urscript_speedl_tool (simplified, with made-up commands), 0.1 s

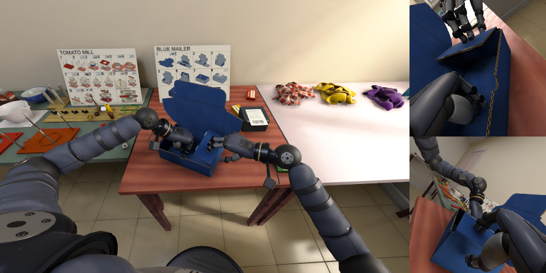R 42 437 327, -59 76 26, -69 -65 31, 50, tips 15 14 125, 24 79 125, 6 79 125, -10 40 66, -22 39 60. L -80 507 386, 1 100 1, -98 1 -20, 0, tips 15 -50 118, 24 -43 123, 6 -36 120, -10 -42 60, -22 -41 55. Base. Camera 523, 0 73 69, 100 0 0

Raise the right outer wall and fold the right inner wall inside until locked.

right: speedl(in_tool([-0.003, 0.023, 0.033, 0.61, 0.04, 0.01]), a=5)
right: rq_move(122)
right: set_thumb([0.000, 0.000, 0.000])
right: set_index([0.000, 0.000, 0.000])
right: set_middle([0.000, 0.000, 0.000])
right: set_ring([0.000, 0.000, 0.000])
right: set_little([0.000, 0.000, 0.000])
left: speedl(in_tool([0.000, 0.000, 0.000, 0.00, 0.00, 0.00]), a=5)
left: rq_move(255)
left: set_thumb([0.000, 0.000, 0.000])
left: set_index([0.000, 0.000, 0.000])
left: set_middle([0.000, 0.000, 0.000])
left: set_ring([0.000, 0.000, 0.000])
left: set_little([0.000, 0.000, 0.000])
set_base([0.000, 0.000, 0.00])
